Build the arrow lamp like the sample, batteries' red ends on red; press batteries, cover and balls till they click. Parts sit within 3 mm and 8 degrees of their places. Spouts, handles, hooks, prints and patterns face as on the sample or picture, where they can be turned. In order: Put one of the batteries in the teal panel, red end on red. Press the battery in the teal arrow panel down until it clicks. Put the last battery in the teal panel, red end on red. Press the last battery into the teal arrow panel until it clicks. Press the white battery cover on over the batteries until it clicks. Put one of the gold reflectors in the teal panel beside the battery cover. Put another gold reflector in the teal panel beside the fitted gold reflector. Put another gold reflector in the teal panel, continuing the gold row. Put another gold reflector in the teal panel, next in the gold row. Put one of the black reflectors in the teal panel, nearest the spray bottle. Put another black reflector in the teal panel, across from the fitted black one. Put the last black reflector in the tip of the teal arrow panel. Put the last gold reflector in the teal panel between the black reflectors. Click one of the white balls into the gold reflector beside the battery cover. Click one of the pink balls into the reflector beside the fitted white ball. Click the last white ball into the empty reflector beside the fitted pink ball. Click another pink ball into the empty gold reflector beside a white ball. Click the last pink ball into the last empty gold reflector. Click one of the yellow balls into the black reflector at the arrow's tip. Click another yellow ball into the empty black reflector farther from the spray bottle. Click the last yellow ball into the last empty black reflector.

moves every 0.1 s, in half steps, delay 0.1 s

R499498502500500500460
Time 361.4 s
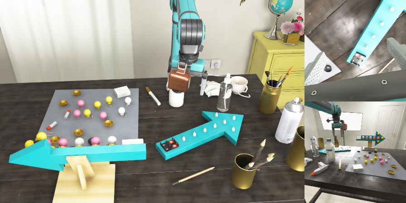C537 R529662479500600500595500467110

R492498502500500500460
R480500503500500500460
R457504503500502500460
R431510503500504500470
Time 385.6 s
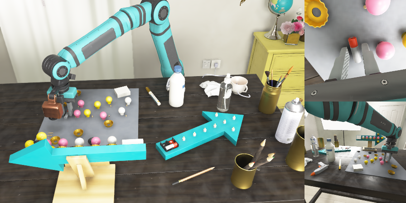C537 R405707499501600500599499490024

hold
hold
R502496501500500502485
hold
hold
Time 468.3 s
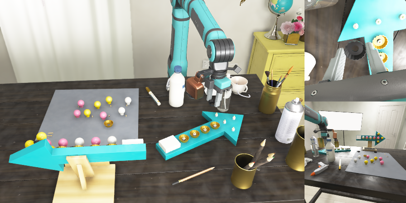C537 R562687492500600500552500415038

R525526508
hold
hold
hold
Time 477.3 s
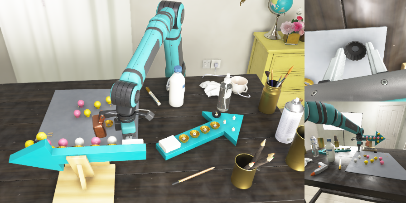C537 R475705454500600500520500402038

R511418503
R543410507
R582414514
R619432521
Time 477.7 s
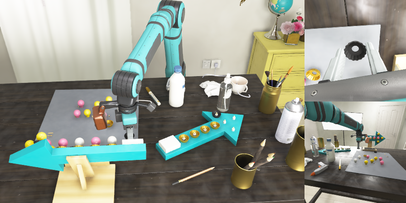C537 R479693454500600500519500402038

R641450526
R652468527
R654476528
R656482528
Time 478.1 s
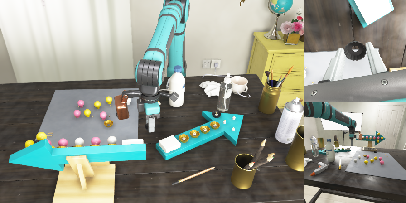C537 R502687458499600500520500402038

R656482528
R656486528
R658486527
R658488527
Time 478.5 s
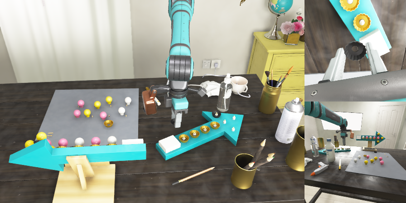C537 R526685462499600500520500402038

R658490527
R656490528
R656492528
R656496528
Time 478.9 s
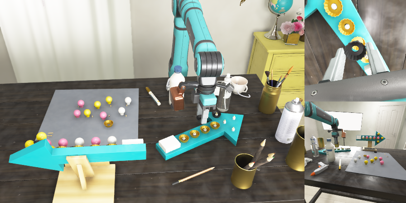C537 R550684465499600500520500402038

R652502527
R636514525
R615524522
R581534516
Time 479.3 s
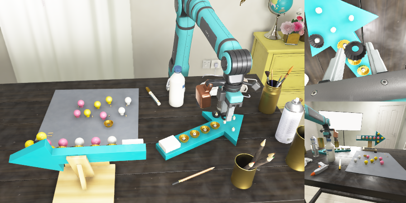C537 R572685469499600500520500402038

R550536510
R522526507
hold
hold
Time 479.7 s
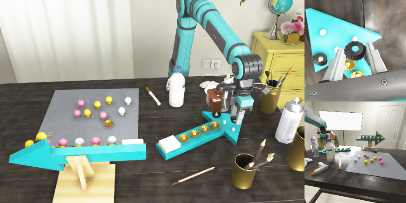C537 R578690470500600500520500402038

hold
hold
hold
R499498502
R497498503
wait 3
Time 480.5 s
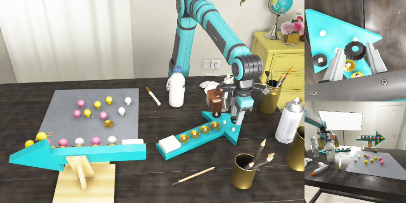C537 R578690470500600500520500402038

hold
R499508502
R501520504
R501532504
R501538504
R499536502
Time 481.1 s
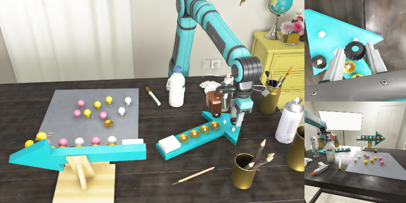C537 R578694470500600500520500402038

R499530502
R499522502
R499516502
R499512502
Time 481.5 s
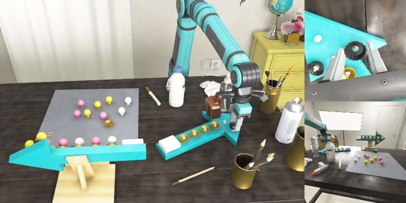C537 R578699470500600500520500402038

R499512502
R499510502
R499508502
R499506502
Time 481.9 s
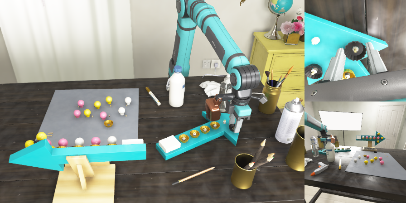C537 R578701470500600500520500402038

hold
hold
hold
hold
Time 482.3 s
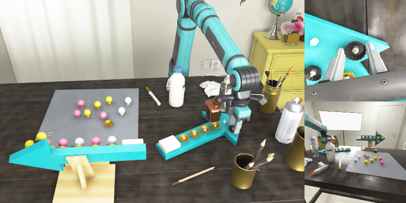C537 R578702470500600500520500402038

R499496502500500500510
R499496502500500500508
hold
hold
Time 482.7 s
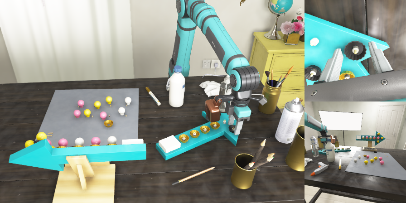C537 R578702470500600500520500402046

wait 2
R500486502
R498472500
R485450500
R467436498
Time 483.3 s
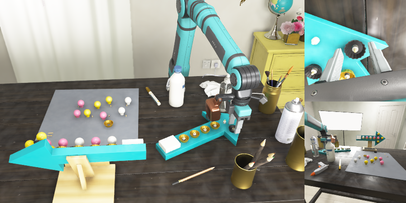C537 R578699470500600500520500402046

R432436491
R398446487500500500505
R371466480
R356478479
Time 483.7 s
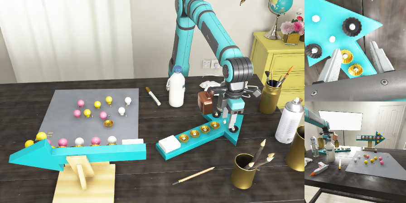C537 R565691468500600500520500402051

R352488478
R350492479
R348494479
R348494477
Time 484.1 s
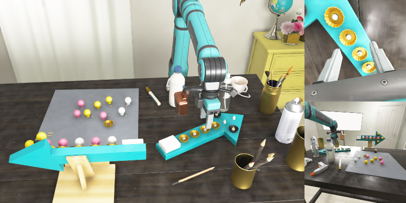C537 R545689465500600500520500402051

R348494477
R348496477
R348496479
R348498479
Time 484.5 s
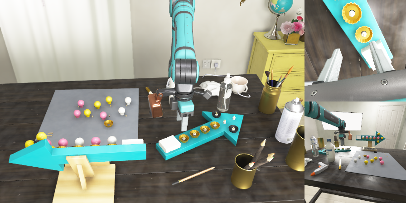C537 R519689461500600500520500402051

R348498479
R348498479
R349498477
R349500477
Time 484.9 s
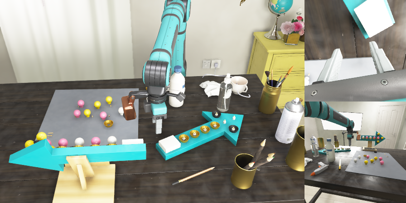C537 R496689457500600500520500402051

R349500477
R349502477
R350502479
R350502479
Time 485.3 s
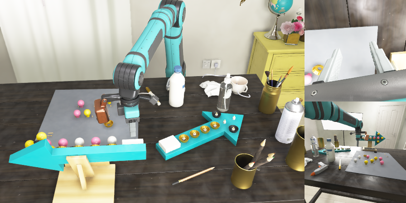C537 R473689453500600500520500402051

R350504479
R349504477
R349506477
R349506477
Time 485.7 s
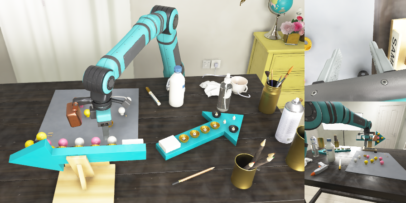C537 R450690450500600500520500402051

R354514480
R361526480
R389546485
R423562489
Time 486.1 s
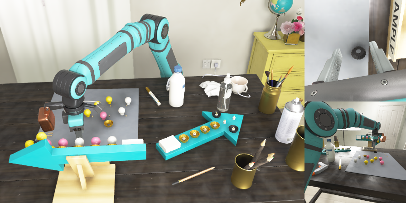C537 R428694446500600500520500402051

R457562494
R483552498
R494530501
R500514502
